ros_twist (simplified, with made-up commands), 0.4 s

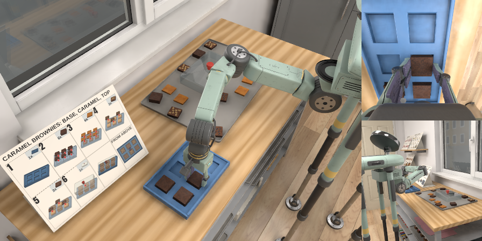R 546 446 38, 0 0 -100, -98 21 0, 49. Base. Camera 340 1008 989, 29 -61 -74, -90 -43 0

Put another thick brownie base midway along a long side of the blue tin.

twist: {linear: {x: 0.000, y: 0.000, z: -0.004}, angular: {x: 0.00, y: 0.00, z: 0.00}}
gripper: {position: 0.064}
cmd_vel: {linear: {x: 0.000, y: 0.000}, angular: {z: 0.000}}
